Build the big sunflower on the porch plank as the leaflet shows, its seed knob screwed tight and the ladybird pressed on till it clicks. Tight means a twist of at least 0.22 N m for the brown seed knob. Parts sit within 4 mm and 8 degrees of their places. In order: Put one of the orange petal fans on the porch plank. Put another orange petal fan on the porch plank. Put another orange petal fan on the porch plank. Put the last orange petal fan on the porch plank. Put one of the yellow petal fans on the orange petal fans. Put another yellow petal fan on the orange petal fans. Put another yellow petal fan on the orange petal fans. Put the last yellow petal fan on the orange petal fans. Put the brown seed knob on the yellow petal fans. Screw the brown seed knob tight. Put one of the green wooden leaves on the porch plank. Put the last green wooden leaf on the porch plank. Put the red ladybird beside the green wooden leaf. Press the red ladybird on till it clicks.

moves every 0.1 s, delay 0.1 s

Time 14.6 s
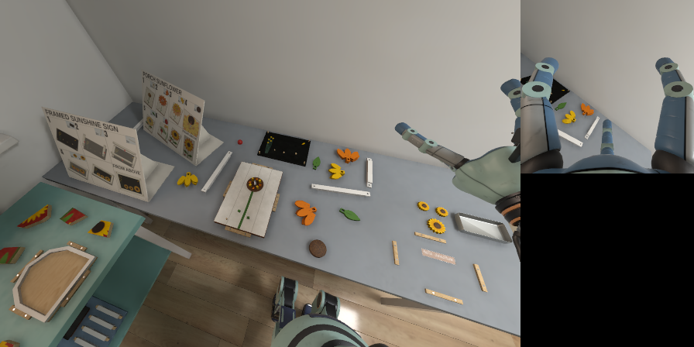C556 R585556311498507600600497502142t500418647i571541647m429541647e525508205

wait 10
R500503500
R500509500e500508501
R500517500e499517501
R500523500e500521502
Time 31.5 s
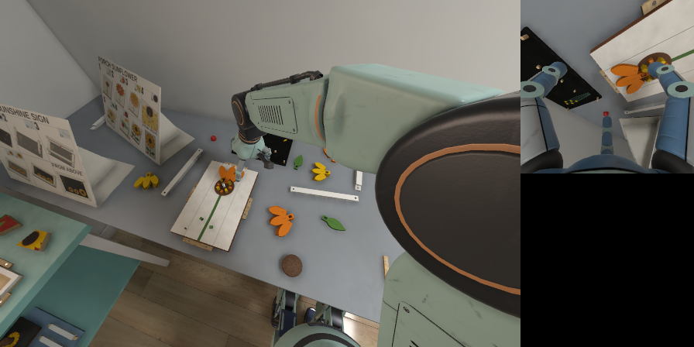C556 R490619342487596524402491480126t500429646i561536647m439535646e536520258

R556495513516502499500
R557496514511503497500
R556498515506503496500
R557499515502503495500
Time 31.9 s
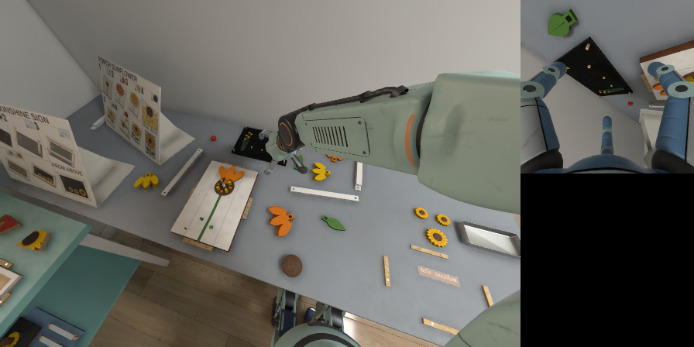C556 R514617348488587548402496482126t500429646i561536647m439535646e546514249

R559499516497502494500
R558501516492502495500
R557503517486502496500
R556505517481501498500
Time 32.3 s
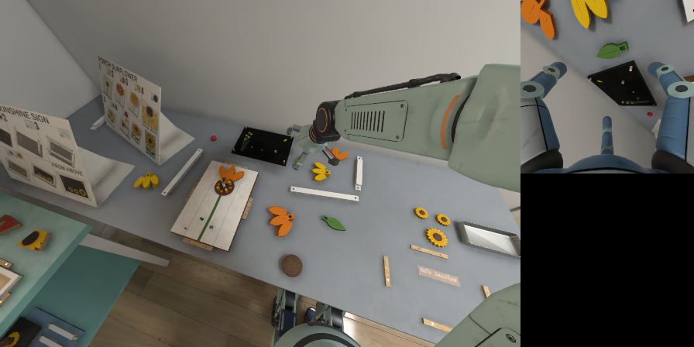C556 R539617354495589545401502484126t500429646i561536647m439535646e550516251

R554508517476500499500
R549510516474500500500
R542512514475500501500
R536515512477500501500
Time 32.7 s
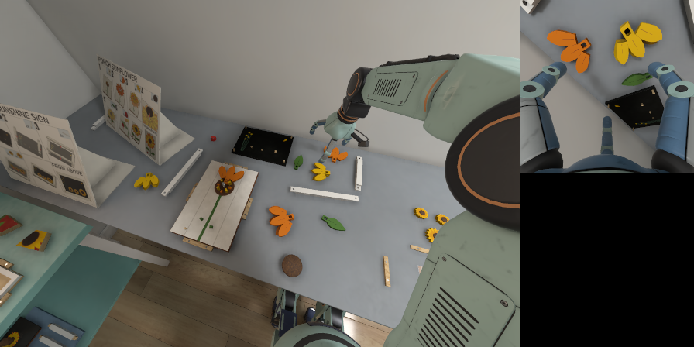C556 R562620360495599514401498485126t500429646i561536647m439535646e557529269

R528520509482500501500
R519523506487500500500
R509520503
R503516501498500499500
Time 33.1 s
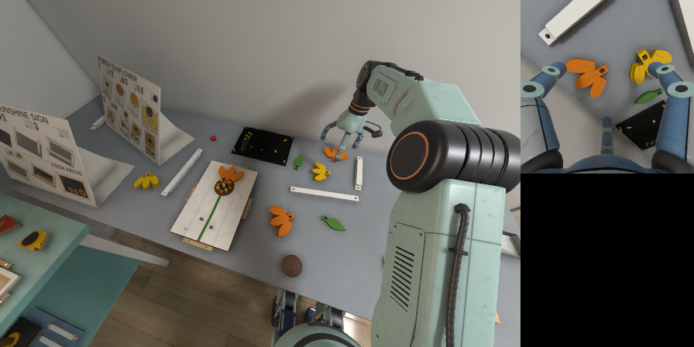C556 R575627363493599486401491486126t500429646i561536647m439535646e563551287

R500507500
R499503500500500500500
hold
hold
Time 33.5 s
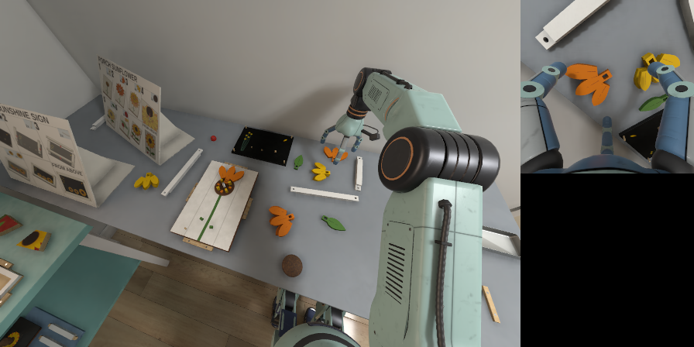C556 R576631363494599484401492486126t500429646i561536647m439535646e563555289

hold
R502504501
R504508502
R505512502
R504515502
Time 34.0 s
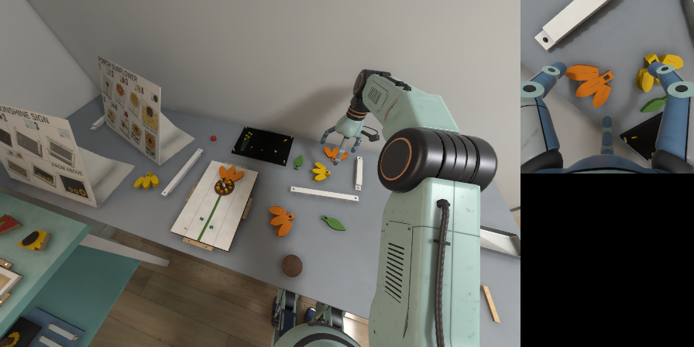C556 R577633364494599484401492486126t500429646i561536647m439535646e564556289

R502515501
R501513501
R500509500
R500506500
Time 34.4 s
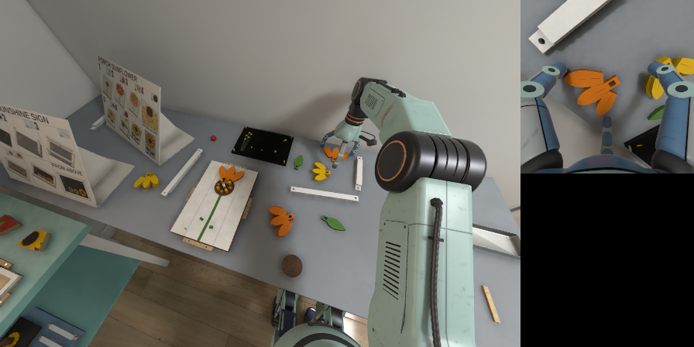C556 R578639364494599484401492486126t500429646i561536647m439535646e565559291

hold
hold
hold
Rt500513500i490494500m511494500
hold
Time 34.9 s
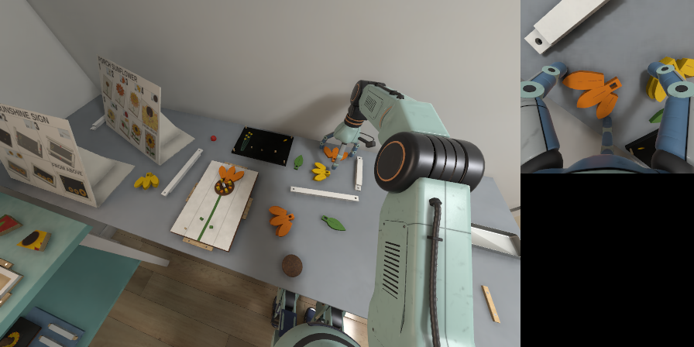C556 R578641364494599484401492486126t500429646i561536647m439535646e565559291

Rt500511500i490494500m511494500
Rt500496501i501500500m501498501
Rt500500501i498499500m505493501
Rt500502501i496498500m506492501
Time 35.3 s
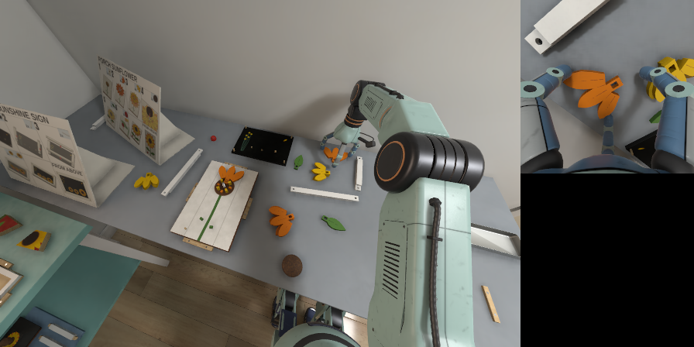C556 R578641364494599484401492486110t500436646i551530647m446534646e565559291

R500501500t500507500i493496500m508493500
Rt500509500i494496500m508493500
Rt500508500
Rm506492501
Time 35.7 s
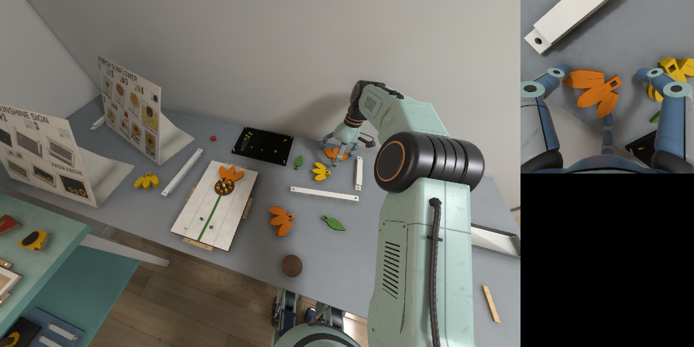C556 R578641364494599484401492486105t500434646i546527647m447533646e565559291

Rm506491501
R500497500
R500492500
R498481499500501500500
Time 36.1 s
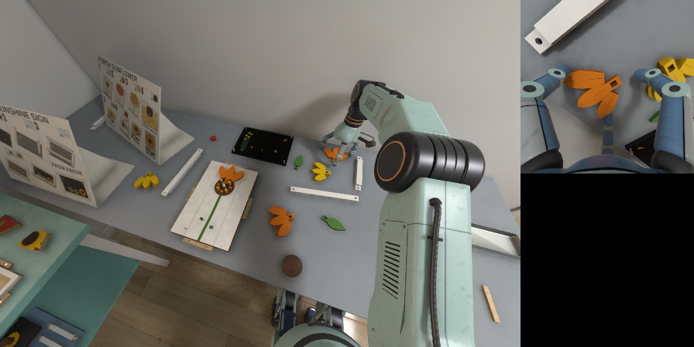C556 R578640364494599484401492486104t500435646i545526647m447533646e565559291

R496469498502502500500
R490464495506504499500
R480467491512508498500m506490501
R471474487517513498500
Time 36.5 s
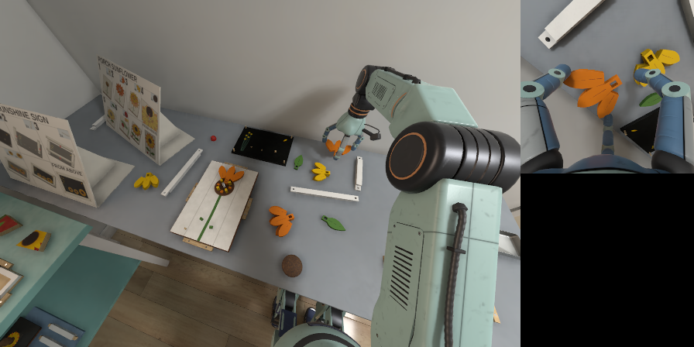C556 R574627363494599491401494491104t500435646i545526647m447533646e563550286

R464482483521516499500
R459489481523518501500
R453493479523520503500
R450495477520521507500
